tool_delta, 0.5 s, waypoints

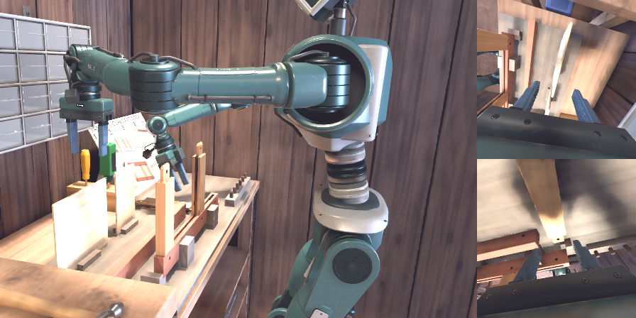R -169 410 1251, 41 91 -8, 21 0 98, 64. L -345 225 918, 0 100 0, -98 0 21, 64. Base. Camera 1279, 1 24 97, 100 -5 0

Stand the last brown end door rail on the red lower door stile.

R529501571501499500500 L500500500 B500500500
